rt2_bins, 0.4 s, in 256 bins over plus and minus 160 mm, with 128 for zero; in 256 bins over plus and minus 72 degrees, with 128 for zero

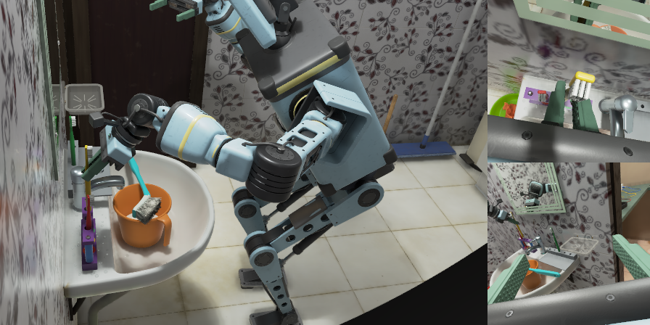R 413 -410 328, 75 66 -7, 66 -75 -2, 110. L 656 315 233, 64 3 -76, 4 -100 -1, 11. Base. Camera 608 1328 1027, -24 -77 -59, -97 21 12

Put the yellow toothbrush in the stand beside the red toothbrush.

0 128 128 128 128 128 128 0 131 131 123 128 128 128 255 128 128 128
